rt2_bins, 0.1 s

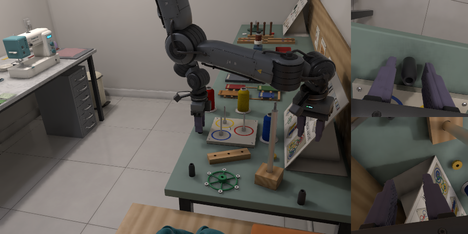R 464 -239 191, 6 14 -99, -93 36 0, 38. L 79 22 29, 0 0 -100, 0 100 0, 38. Base. Camera 347 -1099 688, -28 84 -47, 96 28 -7

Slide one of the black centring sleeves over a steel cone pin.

0 128 128 128 128 128 128 151 128 129 126 128 128 128 151 128 128 128
